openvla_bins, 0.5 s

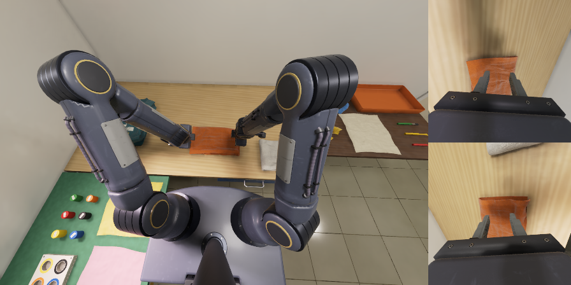R 128 -26 776, 2 14 99, -6 99 -13, 45. L -133 -29 780, 3 -1 100, 6 -100 -1, 44. Base. Head 3 60. Camera 1545, 0 -49 -87

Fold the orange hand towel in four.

99 92 142 110 113 72 104 128 141 123 113 122 62 102 128 128 128 128 128
